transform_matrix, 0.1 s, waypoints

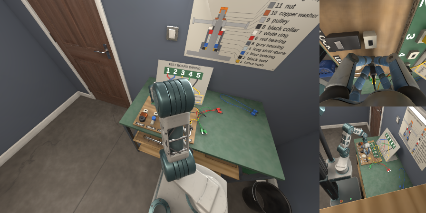R 424 218 61, 10 -36 -93, 65 -68 34, 21, tips 0 -18 157, 17 0 157, 0 22 157, -22 0 157. Base. Head 20 52. Camera 11 188 706, 58 21 -79, 33 -94 0
matrix: 0.753 0.651 0.099 0.424 0.636 -0.681 -0.363 0.218 -0.169 0.336 -0.927 0.061; gripper: 0.021; thumb: 0.000 -0.018 0.157; index: 0.017 0.000 0.157; middle: 0.000 0.022 0.157; ring: -0.022 0.000 0.157
base: 0.000 0.000 0.000
head: 0.341 0.909

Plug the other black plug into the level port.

matrix: 0.746 0.659 0.095 0.424 0.648 -0.686 -0.330 0.216 -0.153 0.308 -0.939 0.064; gripper: 0.037; thumb: 0.000 -0.029 0.157; index: 0.029 0.000 0.157; middle: 0.000 0.027 0.157; ring: -0.027 0.000 0.157
base: 0.000 0.000 0.001
head: 0.334 0.905
